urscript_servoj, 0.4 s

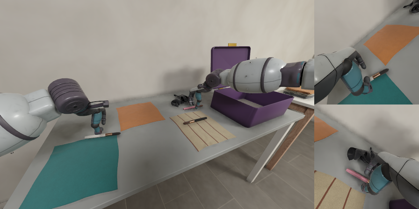R joints -24 122 49 83 93 -40 23, 898 -481 830, 0 0 -100, 100 5 0, 36, tips 21 30 153, 30 86 154, 6 86 154. L joints 116 46 -71 115 53 -85 61, 773 112 853, 1 0 -100, -100 8 -1, 18, tips 24 -31 133, 26 -84 135, 8 -54 93. Torso joints 238. Base. Head -16 28. Camera 278 -25 1212, 85 -24 -47, -28 -96 0
servoj([-0.4143, 2.1264, 0.8477, 1.4502, 1.6219, -0.6958, 0.3951]) # right
rq_move(178) # right
set_thumb([0.021, 0.030, 0.153]) # right
set_index([0.030, 0.086, 0.154]) # right
set_middle([0.006, 0.086, 0.154]) # right
servoj([2.0162, 0.7951, -1.2326, 2.0134, 0.9290, -1.4786, 1.0616]) # left
rq_move(217) # left
set_thumb([0.024, -0.031, 0.133]) # left
set_index([0.026, -0.084, 0.135]) # left
set_middle([0.008, -0.054, 0.093]) # left
set_torso([0.238])
set_base([0.000, 0.000, 0.0000])
set_head([-0.2805, 0.4852])

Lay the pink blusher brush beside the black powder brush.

servoj([-0.4189, 2.1270, 0.8455, 1.4503, 1.6192, -0.6897, 0.3978]) # right
rq_move(218) # left
set_thumb([0.024, -0.032, 0.133]) # left
set_index([0.025, -0.085, 0.135]) # left
set_base([0.000, 0.000, -0.0002])
